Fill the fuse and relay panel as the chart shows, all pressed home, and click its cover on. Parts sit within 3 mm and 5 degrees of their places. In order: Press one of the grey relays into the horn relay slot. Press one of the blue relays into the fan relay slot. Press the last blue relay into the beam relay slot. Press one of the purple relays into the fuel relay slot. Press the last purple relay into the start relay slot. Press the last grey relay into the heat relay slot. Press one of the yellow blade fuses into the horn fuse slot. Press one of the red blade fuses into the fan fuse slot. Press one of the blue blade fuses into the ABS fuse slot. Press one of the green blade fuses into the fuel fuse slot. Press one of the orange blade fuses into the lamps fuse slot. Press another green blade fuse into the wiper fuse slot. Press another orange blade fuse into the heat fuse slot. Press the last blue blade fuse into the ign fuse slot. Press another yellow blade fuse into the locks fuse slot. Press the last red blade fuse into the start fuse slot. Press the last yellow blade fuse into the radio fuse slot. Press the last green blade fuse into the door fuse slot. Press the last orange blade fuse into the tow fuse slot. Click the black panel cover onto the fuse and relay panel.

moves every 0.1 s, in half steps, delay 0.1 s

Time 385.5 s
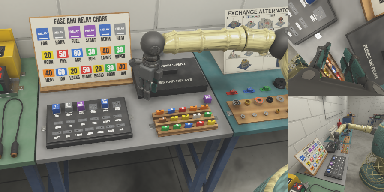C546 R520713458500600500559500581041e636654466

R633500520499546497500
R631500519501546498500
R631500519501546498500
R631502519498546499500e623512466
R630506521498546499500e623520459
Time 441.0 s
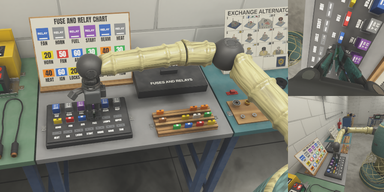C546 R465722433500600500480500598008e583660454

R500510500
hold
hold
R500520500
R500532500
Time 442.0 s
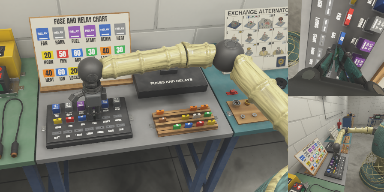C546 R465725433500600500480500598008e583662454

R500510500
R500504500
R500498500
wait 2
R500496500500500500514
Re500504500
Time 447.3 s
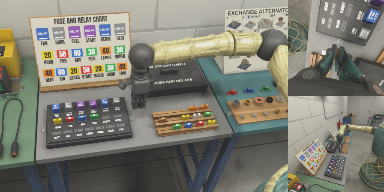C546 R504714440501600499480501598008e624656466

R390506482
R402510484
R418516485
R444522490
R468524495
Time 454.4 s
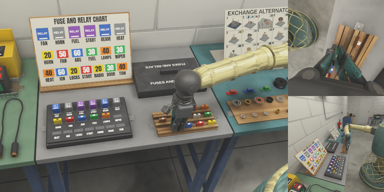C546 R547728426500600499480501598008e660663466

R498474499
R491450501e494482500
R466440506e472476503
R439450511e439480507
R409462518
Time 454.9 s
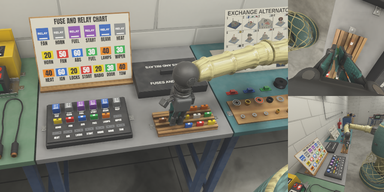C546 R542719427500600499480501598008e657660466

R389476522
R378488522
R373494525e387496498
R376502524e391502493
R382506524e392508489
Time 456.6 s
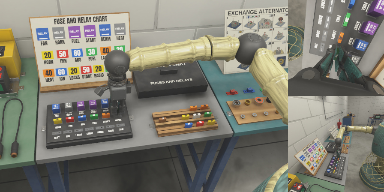C546 R487720437500600500480501598008e605659462

R503512499
R500512500
R500512500
R501512498
R500508500
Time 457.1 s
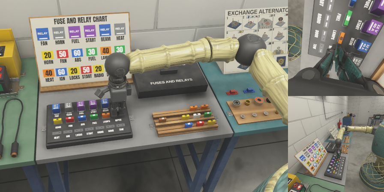C546 R488722437500600499480501598008e605660463

hold
hold
R500520500e500516500
R500532500e502520501
R500536500e502518501
R500534500e496518501
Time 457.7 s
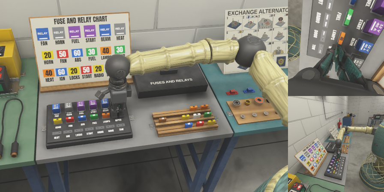C546 R488724437500600500480500598008e605662462

R500534500
hold
R500522500
R500508500
R500502500
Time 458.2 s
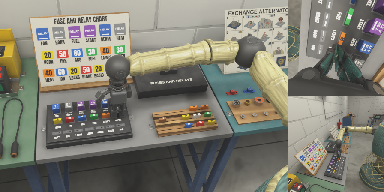C546 R488725437500600500480500598008e605663463

R500496500
hold
hold
R500496500500500500514
hold
hold
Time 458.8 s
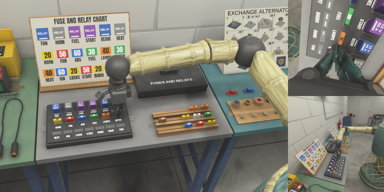C546 R488725438500600499480501598013e605662463

hold
R499490497
R501470498
R514456503
R538458506
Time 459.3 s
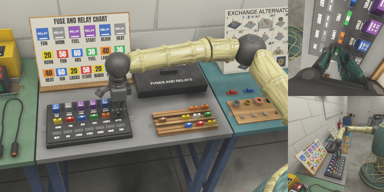C546 R488720437500600499480501598022e605660463

R566470512500500500518
R592480514e588498515
R608488518
R614494519
R614496519
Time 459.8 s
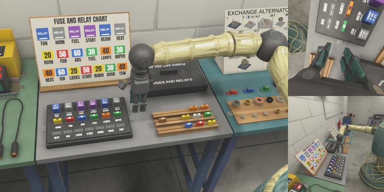C546 R510714442499600500480500598040e625657466

R618500519e616506499
R618500521e620510494
R618500521e616512488
R614502519
R612506519
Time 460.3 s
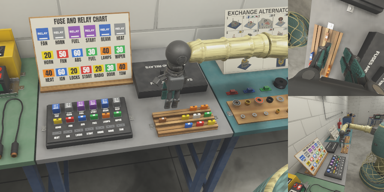C546 R541714447499600500480500598040e657659466

R604510516
R588514515501500498500
R564520511e564516479
R540524507e536518487
R520520503
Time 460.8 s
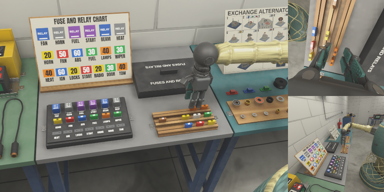C546 R564718451500600500479500598040e683661459

R506510500
hold
R500500500
hold
hold
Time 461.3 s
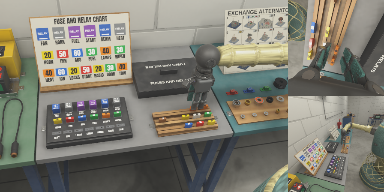C546 R566720452500600500480500598040e685663459

R499514497500500500482
R499528497
R498534499
R500530500
R500522500
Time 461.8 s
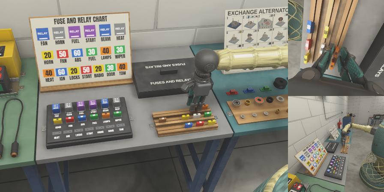C546 R566726452500600500480500598022e685664459

R501514498
hold
hold
R498498499500500500478
hold
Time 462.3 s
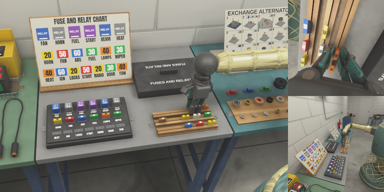C546 R566728452500600500480500598022e685665459

hold
hold
hold
hold
R498476499
R492450497
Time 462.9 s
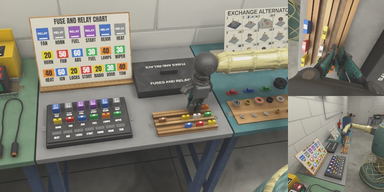C546 R566728452500600500480500598008e685665459

R470442490e469482511
R443448483e440482520
R413462477e406478527
R391474472e389484530
R380486468
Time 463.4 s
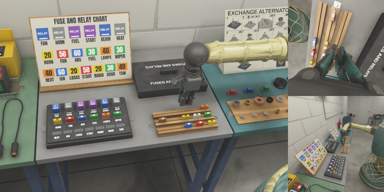C546 R551715448500600499479501598008e673660462

R380494468
R381498466e377490513
R381500466e375494506
R380500468e377498501
R382500469e377500494
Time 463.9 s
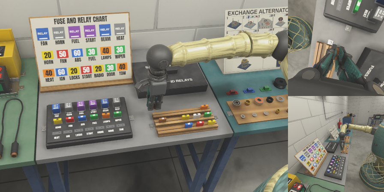C546 R519714439501600499480501598008e639657467

R382500469e382496487
R382502469e382496481
R380500468e377502475
R380500468
R380502468
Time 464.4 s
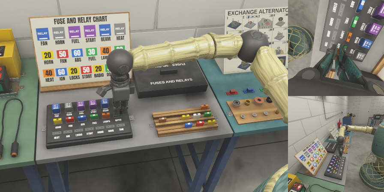C546 R487714430501600499480501598008e606656462

R380502468
R382500469e390502452
R382500469e391506446
R383502471e391508440
R385504472e395508435
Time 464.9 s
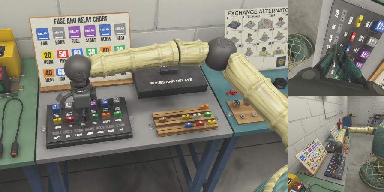C546 R455714421501600499480501598008e575656449

R399510474
R417516478
R443524487
R467526493
R485518499
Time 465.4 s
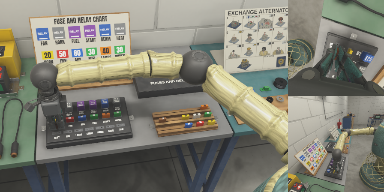C546 R433718414501600500480500598008e552659433

hold
hold
hold
R502502501
R502508501
R502512501
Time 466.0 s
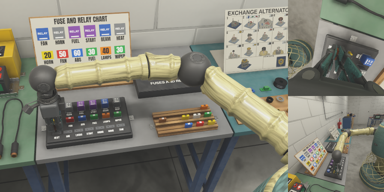C546 R432720414500600500479500598008e551660432

R500514500
R501512498
R501514498
hold
hold
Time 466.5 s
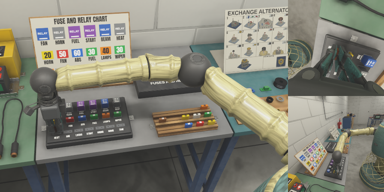C546 R432721414500600500480500598008e551661432

R500502500
R500492500
R500490500
R501492498
hold
hold
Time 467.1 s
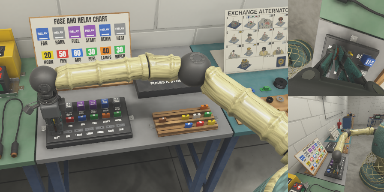C546 R432720414500600500480500598008e551661432

hold
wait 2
R500502500
R500506500
R501508498
R501510498
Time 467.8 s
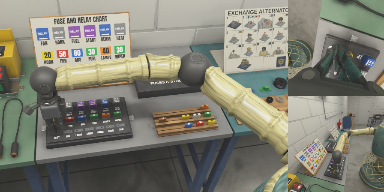C546 R432721414500600500480500598008e551661432

R502510501
R502510501
hold
R500508500
hold
hold
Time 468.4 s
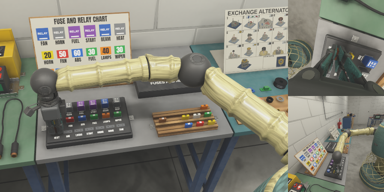C546 R432722414500600500480500598008e551662433

R500520500
R500532500
R499536502
R499540502
R499540502
hold
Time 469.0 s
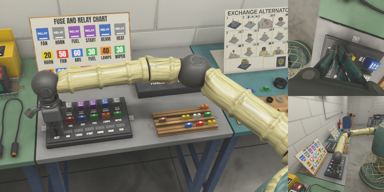C546 R432725414500600500480500598008e551663433

R500524500
R500510500
R500504500
R500498500
hold
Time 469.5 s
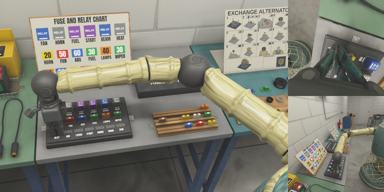C546 R432725414500600500480500598008e551663433

hold
R500498500501500498514
hold
R500498500
hold
R502488501
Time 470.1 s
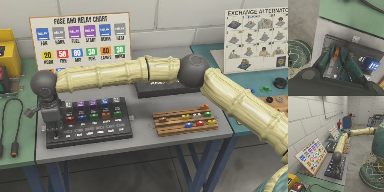C546 R432724414501600500480500598022e551662432

R503468499
R516456501
R545458505
R579470510500500500518e570488555
R606480512
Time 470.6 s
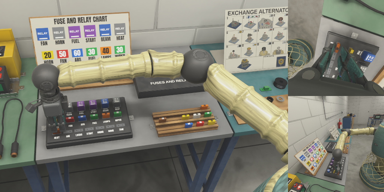C546 R437717415501600500480500598022e555658436

R620490513
R625494513498500499500
R626498513
R626500513
R628500514e614502545
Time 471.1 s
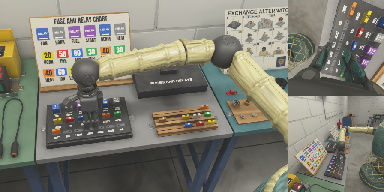C546 R467714418499600500480500598040e582655453

R626500513e616504539
R626502513e618504533
R625500513e619500528
R625500513e621502522
R624500514e623502516
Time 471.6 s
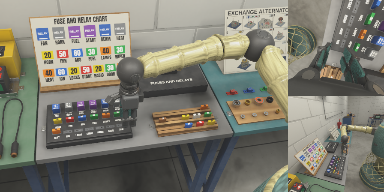C546 R501714422499600500480500598040e614656464

R626502513e623508510
R626500513e628506503
R626502513e626510496
R625504513
R614510511
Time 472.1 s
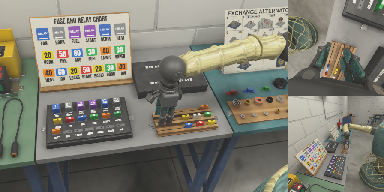C546 R535714426500600500480500598040e648657466

R600516511
R575520509
R549526506e551520488
R525522502
R508512501
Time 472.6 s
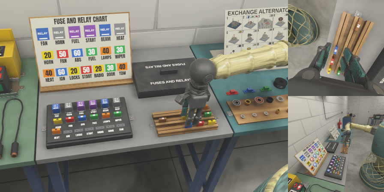C546 R558718429500600500480500598040e673660462

hold
hold
R501516498500500500482
R501530498
R500536500
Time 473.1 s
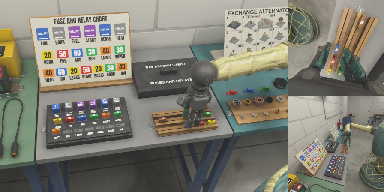C546 R559721429500600499480501598039e674662462

R498530499
R500522500
R501514498
hold
hold
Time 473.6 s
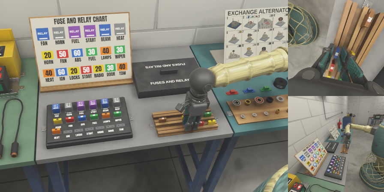C546 R559728429500600499480501598022e674664462

R498498499500500500478
hold
hold
hold
hold
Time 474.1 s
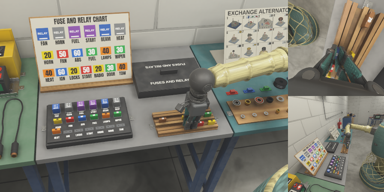C546 R559728429500600499480501598008e674664462

hold
R498474499
R492450499e489484501
R466442495
R435448493
R404462491
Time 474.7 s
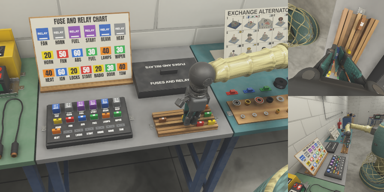C546 R556720429500600499480501598008e671661463

R384476488e375484519
R374486487e365488513
R372494486e365496507
R372498486e369498500
R372500486e372496493
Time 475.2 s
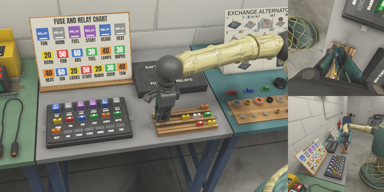C546 R526714426501600499480501598008e639657467

R372504486e378496486
R371500488e378496480
R371500488e382500475
R373500489e382500469
R374502487e384502463
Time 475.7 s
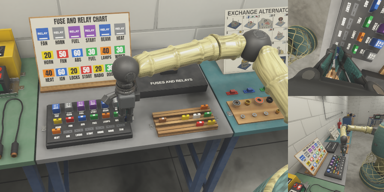C546 R492714422501600499480501598008e604655462

R372504486e384506457
R373506489e388510451
R379506491
R391510491
R408516492
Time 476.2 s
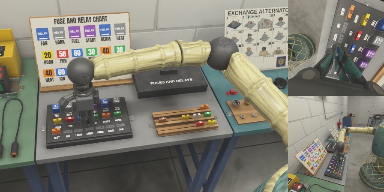C546 R458714418501600499480502598008e573657449

R436524495
R463526498
R485518501
hold
hold
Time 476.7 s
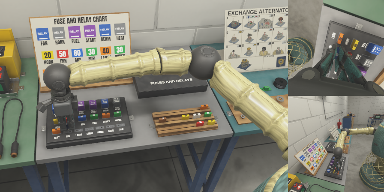C546 R443719416501600499480501598008e560660440

hold
R501504498
R503508499
R503512499
R502512501
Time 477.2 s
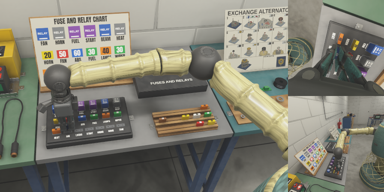C546 R443720416500600500480500598008e560660440

R500514500
R500512500
R500510500
hold
hold
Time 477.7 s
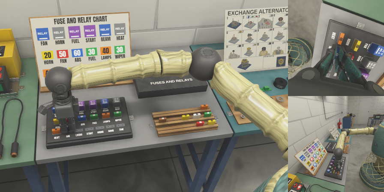C546 R443722416500600500480500598008e560661441

hold
R500520500
R500532500
R500536500
R500540500
R500542500
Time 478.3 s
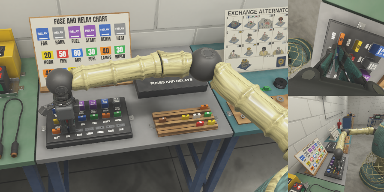C546 R443724416499600500480500598008e561662441

hold
R500524500
R500510500
R500504500
R500498500
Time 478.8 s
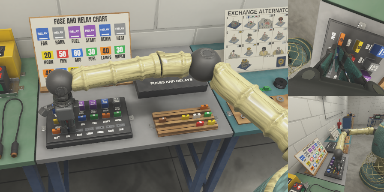C546 R443725416500600500480500598008e561662441

hold
hold
R500498500501500498514
hold
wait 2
R501488498
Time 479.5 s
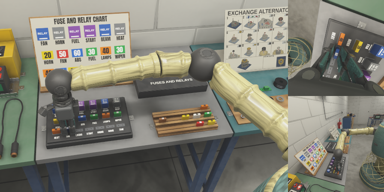C546 R443725416500600500480500598022e560662441

R501466498e500492500
R518454502e520482511
R547460510e545476528
R581470517500500500518e573482546
R607478521e595490557
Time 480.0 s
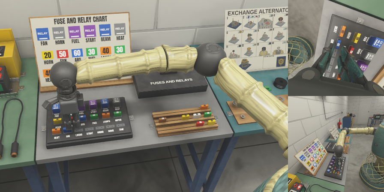C546 R450716418500600500480500598022e565658443

R621490524
R623496523
R625500523
R627500524
R627500524e623502535
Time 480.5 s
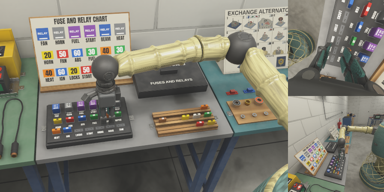C546 R482714424500600500479500598040e593656458

R629500525e627506530
R627500524e625506523
R626500526e623506516
R625502523e628504509
R625502523e626506502
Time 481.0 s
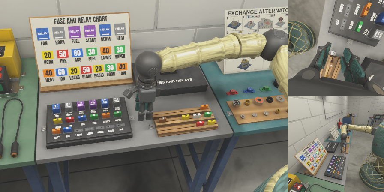C546 R516714431500600500479500598040e627656466

R627502524e632506496
R624504525e630510489
R613510521e621512484
R599514519e608514481
R578520514e580516483
